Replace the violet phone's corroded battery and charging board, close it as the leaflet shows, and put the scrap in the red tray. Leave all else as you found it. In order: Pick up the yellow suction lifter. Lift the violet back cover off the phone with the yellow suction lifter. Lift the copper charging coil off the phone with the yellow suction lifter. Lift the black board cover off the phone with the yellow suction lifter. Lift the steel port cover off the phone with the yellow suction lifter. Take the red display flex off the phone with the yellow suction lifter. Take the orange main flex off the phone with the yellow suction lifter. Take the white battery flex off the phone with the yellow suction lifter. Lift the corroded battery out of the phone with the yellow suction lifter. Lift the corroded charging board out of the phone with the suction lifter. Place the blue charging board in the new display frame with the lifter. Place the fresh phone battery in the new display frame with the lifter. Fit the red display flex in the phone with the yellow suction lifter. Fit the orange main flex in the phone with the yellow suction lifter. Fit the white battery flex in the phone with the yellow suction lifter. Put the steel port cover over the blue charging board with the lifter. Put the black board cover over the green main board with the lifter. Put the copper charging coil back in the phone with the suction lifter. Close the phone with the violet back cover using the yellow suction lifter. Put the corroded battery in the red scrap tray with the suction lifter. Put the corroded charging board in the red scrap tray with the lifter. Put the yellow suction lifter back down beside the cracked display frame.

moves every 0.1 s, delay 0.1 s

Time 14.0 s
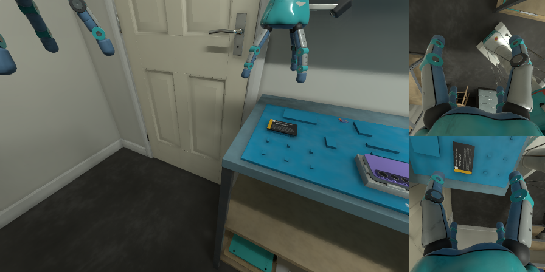C535 R537518343500600501410500456126t500427623i572500623m500572623r428500623e605474318 L452505298500600500590500544126t500573623i573500623m500427623r427500623e396458253 E473535

B495461410
B495458420
B494456418
B494453421
B494451427
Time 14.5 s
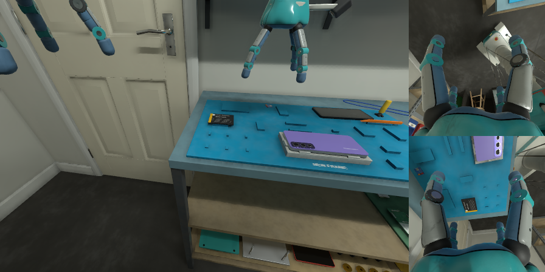C535 R537518343500600501410500456126t500427623i572500623m500572623r428500623e605474319 L452505298500600500590500544126t500573623i573500623m500427623r427500623e396458253 E473535

B494449427
R500498500 B494446433
B494443447
R498498500500499500500 L498499499500499500500 B494441452
B494440449
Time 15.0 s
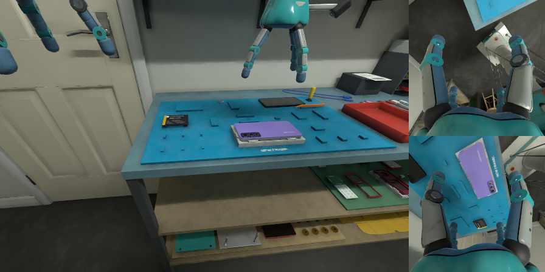C535 R537518343500600501410500455126t500427623i572500623m500572623r428500623e604474318 L452505298500600500590500544126t500573623i573500623m500427623r427500623e396458252 E473535

L502498500 B494438458
B495435474
B495435473
B495433477
B496431495
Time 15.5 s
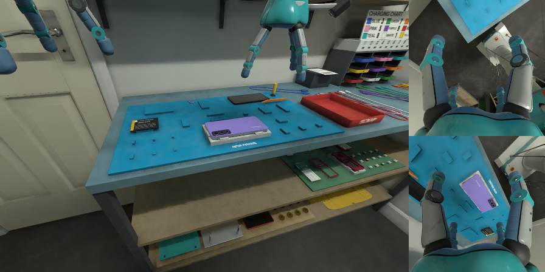C535 R537518343500600501411500455126t500427623i572500623m500572623r428500623e605474319 L452505298501600500590500544126t500573623i573500623m500427623r427500623e396458253 E473535

L497499499 B495431497
R499497498
hold
hold
hold
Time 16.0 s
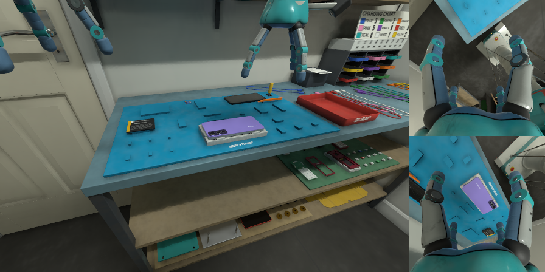C535 R537518343500600501411500455126t500427623i572500623m500572623r428500623e604474319 L452504298500600500590500544126t500573623i573500623m500427623r427500623e396458252 E473535

hold
hold
hold
hold
hold
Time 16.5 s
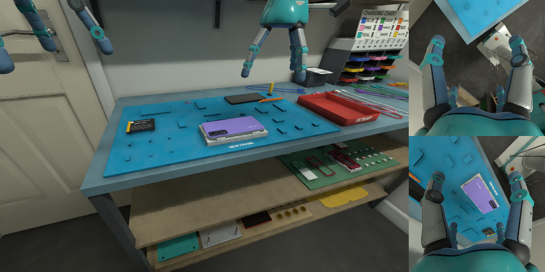C535 R537518343500600501411500455126t500427623i572500623m500572623r428500623e605474319 L452505298500600500590500544126t500573623i573500623m500427623r427500623e396458252 E473535

hold
B501500505
R499499500 L499499500 B508499518
B521499505
B533497495
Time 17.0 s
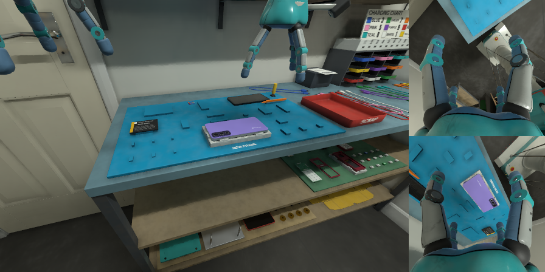C535 R537518343500600501411500455126t500427623i572500623m500572623r428500623e604475319 L452504298500600500590500544126t500573623i573500623m500427623r427500623e396458253 E473535

B542498517
B544498519
B540499518
B529499517
B514499515
